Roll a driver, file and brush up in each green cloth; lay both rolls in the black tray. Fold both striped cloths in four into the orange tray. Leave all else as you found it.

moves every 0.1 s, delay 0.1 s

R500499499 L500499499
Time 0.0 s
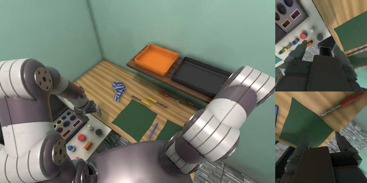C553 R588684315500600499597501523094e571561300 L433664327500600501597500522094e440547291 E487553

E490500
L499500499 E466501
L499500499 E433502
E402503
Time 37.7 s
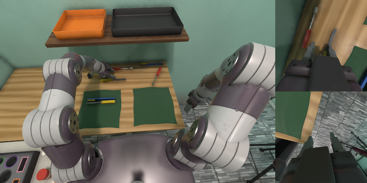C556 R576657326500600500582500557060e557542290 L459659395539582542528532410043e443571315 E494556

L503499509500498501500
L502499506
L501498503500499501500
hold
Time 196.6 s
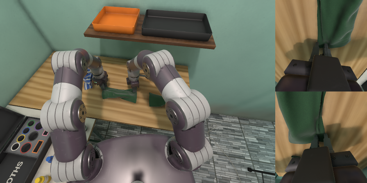C556 R495675370500600500478500598017e518571323 L442674375501600500463501407017e446570323 E494556

hold
L500501499500500500503
hold
hold
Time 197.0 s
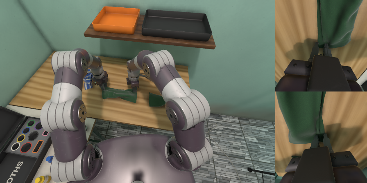C556 R495675370499600500478500598018e518571323 L442674375501600500463500407020e446571323 E494556

R501501496500500500496 L499501496500500500493
R502502493500500500492 L498501493
R502502494501500500494 L499501494500500501495
R501502496500500499497
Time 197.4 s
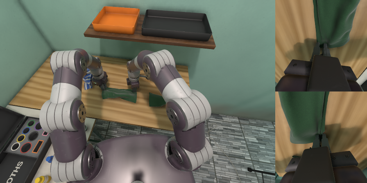C556 R495675369499600500478499598008e518570322 L441674374500600500463500407006e446570323 E494556

hold
R501502499500500500504
hold
R501502498500500500497 L500501498500500500497
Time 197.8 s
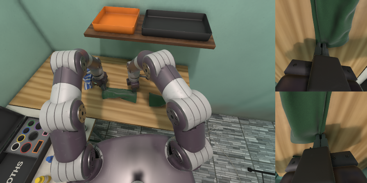C556 R495675368499600500478500598006e518570322 L441674373500600500463500407006e446570323 E494556

hold
hold
hold
hold
hold
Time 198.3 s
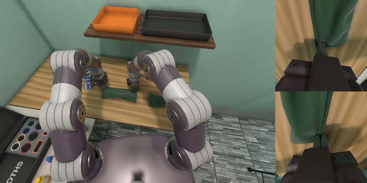C556 R495675368499600500478500598002e518570322 L441674373500600500463500407000e446570322 E494556

hold
R501502498500500500497
hold
hold
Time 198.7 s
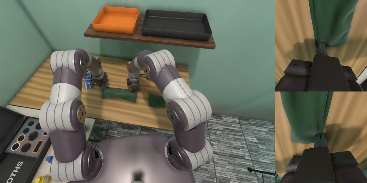C556 R495675368499600500478499598002e518570322 L441674373500600500463500407000e446570322 E494556

hold
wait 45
R501496497 L500495498
R500490496 L501489496
R500485496 L501485495
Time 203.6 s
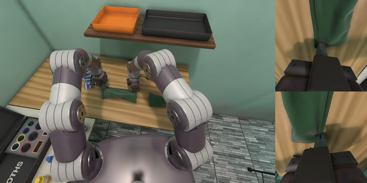C556 R495673367499600500478500598002e519568321 L441672372500600500463500407000e446568321 E494556

R500484494500501500500 L501485495500499500500
R500485492500507500500 L500485494500496500500
R500486490499514500500 L500486492500493500500
R500486488499516500500 L500486492500491500500
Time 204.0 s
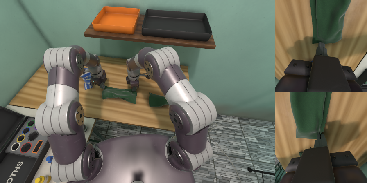C556 R495667364500600500489500599002e519563317 L441666370500600500469500405000e446563318 E494556

R500485488500516500500 L500487491500490500500
R500485488500516500500 L500487491500491500500
R500486489499516500500 L500487492500492500500
R500492494499510500500 L500492495500495500500
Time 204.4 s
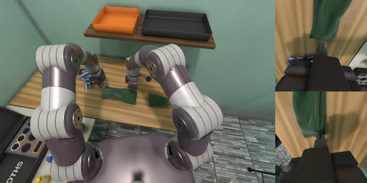C556 R495660360500600500514500599002e521558312 L441660367500600501482501402000e446558314 E494556

R500497498 L500497498
hold
hold
hold
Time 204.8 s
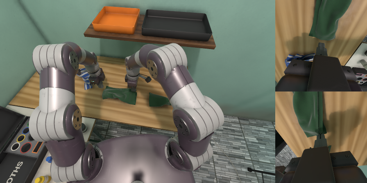C556 R495660359500600500516500599002e521558312 L441660366501600500484500401000e446558313 E494556

L504504504500504500508
L506509509500508500513
L507511511500509500500
L507510511500509500507
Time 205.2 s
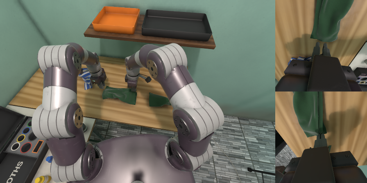C556 R495660359500600500516500599002e521558312 L443663370501600500475500403013e447561316 E494556

L507510510500509500500
L507510509501508500500
L505511506501505500500
L503511503
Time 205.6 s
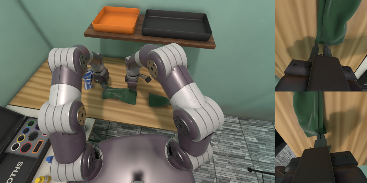C556 R495660359500600500516500599002e521558312 L445668374500600500464500407020e448566321 E494556

L503511501
L503511501
L501508500
L500505499
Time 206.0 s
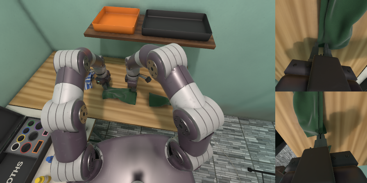C556 R495660359500600500516500599002e521558312 L446673375500600500464500407020e448570322 E494556

L500504499
L501503500
hold
hold
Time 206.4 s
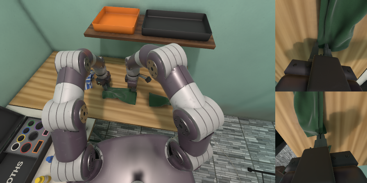C556 R495660359500600500516500599002e521558312 L446674375500600500464500407020e448570323 E494556

L500502499
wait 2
L500501497500500500495
L499501496
L499501495500500500495
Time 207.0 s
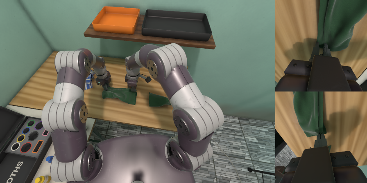C556 R495660359500600500516500599002e520558312 L446674374500600500464500407015e448570323 E494556

L499501495
hold
hold
L500502498500500500497
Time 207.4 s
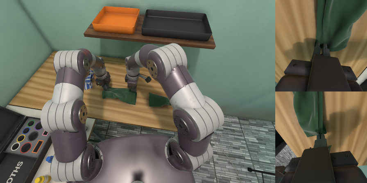C556 R495660359500600500516500599002e520558312 L446674373500600500464500407011e448570322 E494556

hold
L500501498500500500497
hold
hold
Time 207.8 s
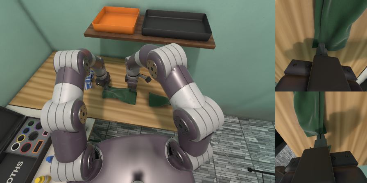C556 R495660359500600500516500599002e520558312 L446674373500600500464500407000e448569322 E494556

hold
hold
hold
hold
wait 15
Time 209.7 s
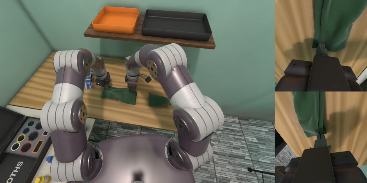C556 R495660359500600500516500599002e520558312 L446674373500600500464500407000e448569322 E494556

hold
hold
hold
hold
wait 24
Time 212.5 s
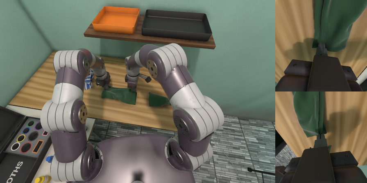C556 R495660359500600500516500599002e520558312 L446674373500600500464500407000e448569322 E494556

hold
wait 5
L500496498500500500510
L500491499500500500516
L501492501498500500500
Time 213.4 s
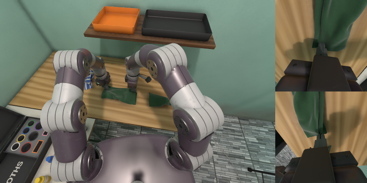C556 R495660359500600500516500599002e521558312 L446673373500600500464500407016e448568322 E494556

L502496503495500501505
L503499504493500501500
L503500504493500501500
L501502502
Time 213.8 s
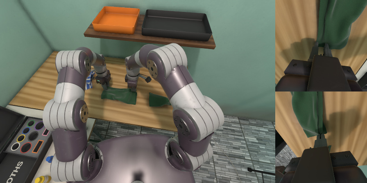C556 R495660359500600500516500599002e521558312 L447672375499600492464492407021e449573325 E494556

L500504500
L500505499
L500504499
L500502499
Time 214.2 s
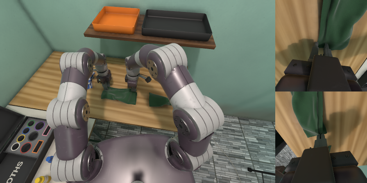C556 R495660359500600500516500599002e521558312 L447674375499599490464490407021e449574326 E494556

hold
hold
L500501497500500500495
L499502495
L499502495500500500496
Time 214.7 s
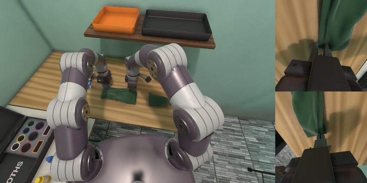C556 R495660359500600500516500599002e520558312 L446674375499600490464491407016e449574326 E494556

L499502495499500500493
hold
L499502496
L499502496500500500497
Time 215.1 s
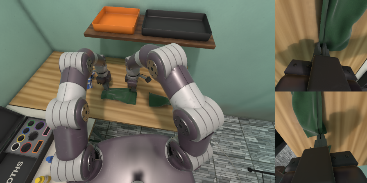C556 R495660359500600500516500599002e520558312 L446674374499600490464490407008e449573325 E494556

hold
L500501497499500500506
L500501498499500500497
L500502498500500500497
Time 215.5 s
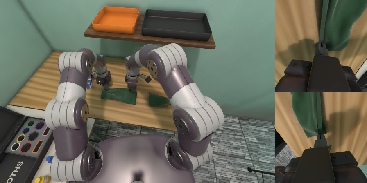C556 R495660359500600500516500599002e520558312 L446674373499599490464490407005e449573325 E494556

L500501498
hold
hold
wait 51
L501495499499500500510
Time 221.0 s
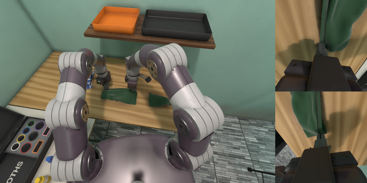C556 R495660359500600500516500599002e520558312 L446674373499600490464491407000e449573325 E494556

R500499498 L501489499499500500520
R500494494 L500485500
R499489489 L500485500501499500510
R498486487 L500485499502497500500
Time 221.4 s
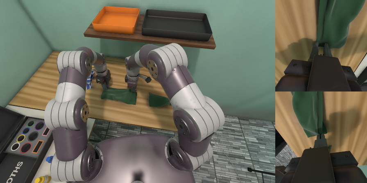C556 R495658358500600500516500599002e521556310 L446670373499599490464490407030e449570323 E494556

R498487486 L500486499503495500510
R499489488 L500487499503494500500
R499491489 L500487499503493500510
R498492489 L500487499503493500500
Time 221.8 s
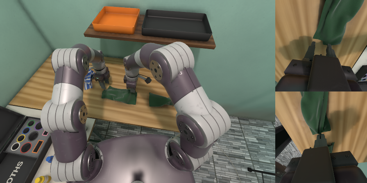C556 R494653353500600500516500599002e522552305 L446664373500600494471494404050e448565320 E494556

R498492488 L500487499503493500510
R499492489 L500486499503493500500
R499493490 L500487498503494500500
R499495493 L500493498502496500500
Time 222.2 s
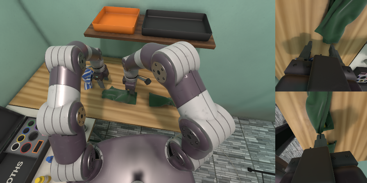C556 R493650348500600500516500599002e523549301 L446658373500600499482499402060e448560317 E494556

hold
hold
L501499500
hold
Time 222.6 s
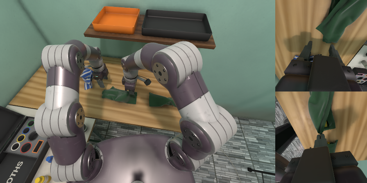C556 R493649347500600500516500599002e523549301 L445657373500600500484500401060e448560316 E494556

R501499499 L501499499500499500496
L502501499500493500500
L504502500500487500495
L506502500500484500500
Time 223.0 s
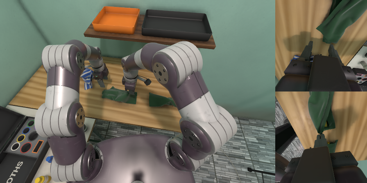C556 R493649347500600500516500599002e523549301 L446658373500600500492500400053e449561317 E494556

L506502500500483500496
L505502500500483500500
L505503500500483500496
L505503500500483500500
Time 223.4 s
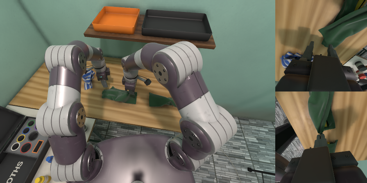C556 R493649347500600500516500599002e523549301 L448659374501600500518500402045e450562317 E494556

L506502500500483500497
L506502500500483500500
L505502500500484501496
L505502500500484501500
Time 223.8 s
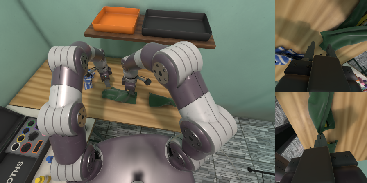C556 R493649347500600500516500599002e523549301 L451661374501600500543499410038e451562318 E494556

L505503500501483500497
L505503500501483500500
L506502500500483500496
L506502500500484500500
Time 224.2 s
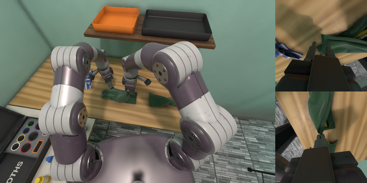C556 R493649347500600500516500599002e523549301 L453662374500600500565500424031e452563319 E494556

L505502500500484500496
L505502500500483500500
L505502500500483500497
L505503500500483500500
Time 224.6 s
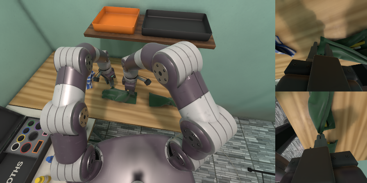C556 R493649347500600500516500599002e523549301 L455664375500600500582500443024e453564319 E494556

L505504500500484500500
L505509500500486500500
L504514499500488500500
L503516499500489500500
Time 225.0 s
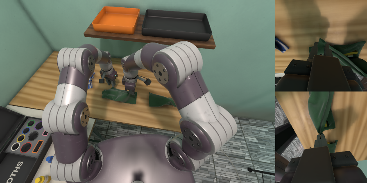C556 R493649347500600500516500599002e523549301 L457667375500600500593500464024e454567321 E494556

L503516498500490500500
L502511499501494500500
L501506499
L500504499500500500500
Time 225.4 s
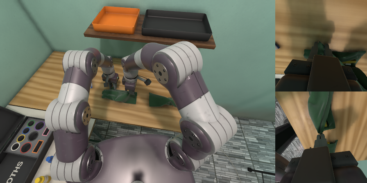C556 R493649347500600500516500599002e523549301 L458673375500600500597500475024e455570323 E494556

L500503499
hold
hold
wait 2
L500501500500500500495
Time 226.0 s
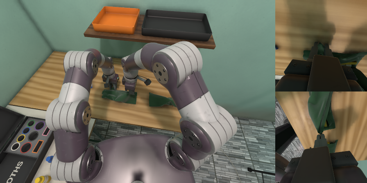C556 R493649347500600500516500599002e523549301 L458674375500600500597500475024e455571323 E494556

hold
hold
L500501499
L500501499501500500496
hold
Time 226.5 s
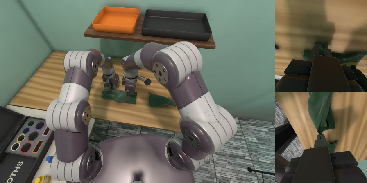C556 R493649347500600500516500599002e523549301 L458674375501600500597499476016e455571323 E494556

hold
hold
L500501499500500500495
hold
